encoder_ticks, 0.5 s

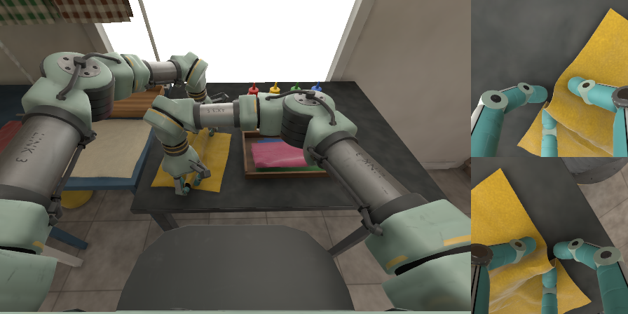R joints 85 -8 -93 82 -123 105 124, 406 142 14, -9 0 -100, -40 92 3, 26, tips 0 -26 144, 12 7 142, -20 12 143. L joints 96 12 -119 56 -94 80 -110, 649 117 14, 7 -1 -100, -60 -80 -3, 27, tips 0 32 145, 10 -6 142, -18 -10 143. Torso joints 280. Base. Head 0 50. Camera 103 0 511, 64 0 -77, 0 -100 0
3012,1956,985,2983,648,3241,3457,26,0,-26,144,12,7,142,-20,12,143,3144,2181,696,2682,982,2960,800,27,0,32,145,10,-6,142,-18,-10,143,280,0,0,2048,2047,2617

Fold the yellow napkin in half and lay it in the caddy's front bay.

3007,1957,985,2976,647,3234,3453,13,0,-18,143,7,4,142,-15,9,143,3147,2189,692,2707,972,2950,821,13,0,24,144,4,-2,142,-13,-7,142,280,0,0,2048,2047,2617
